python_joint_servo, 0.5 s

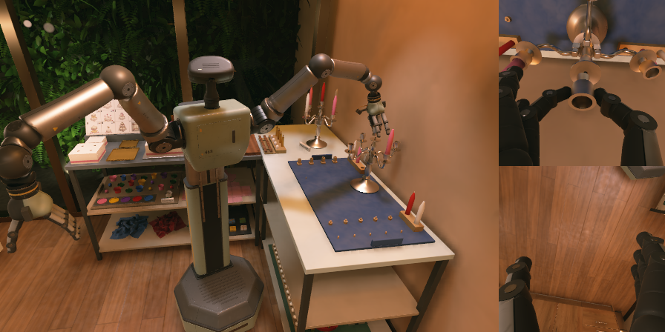R joints 149 17 122 83 40 61 68, 439 -631 360, 0 0 -100, 0 100 0, 126, tips 0 -75 145, 23 74 147, 0 74 147, -23 74 147. L joints 150 28 90 81 51 41 117, 257 801 369, 11 22 -97, -93 36 -3, 25, tips 0 23 144, 23 -78 145, 0 -20 146, -23 -77 145. Torso joints 777. Base. Camera 1221 -414 914, -78 40 -48, 45 89 1
right.servo_j([2.596, 0.298, 2.123, 1.444, 0.690, 1.060, 1.180])
right.gripper.move(0.126)
right.move_thumb(0.000, -0.075, 0.145)
right.move_index(0.023, 0.074, 0.147)
right.move_middle(0.000, 0.074, 0.147)
right.move_ring(-0.023, 0.074, 0.147)
left.servo_j([2.617, 0.492, 1.567, 1.418, 0.896, 0.721, 2.049])
left.gripper.move(0.025)
left.move_thumb(0.000, 0.023, 0.144)
left.move_index(0.023, -0.078, 0.145)
left.move_middle(0.000, -0.020, 0.146)
left.move_ring(-0.023, -0.077, 0.145)
torso.move(0.777)
base.move(0.000, 0.000, 0.000)

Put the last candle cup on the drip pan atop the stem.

right.servo_j([2.596, 0.296, 2.122, 1.446, 0.690, 1.059, 1.179])
left.servo_j([2.631, 0.537, 1.580, 1.344, 0.883, 0.752, 2.073])
left.gripper.move(0.010)
left.move_thumb(0.000, 0.014, 0.142)
left.move_middle(0.000, -0.006, 0.141)
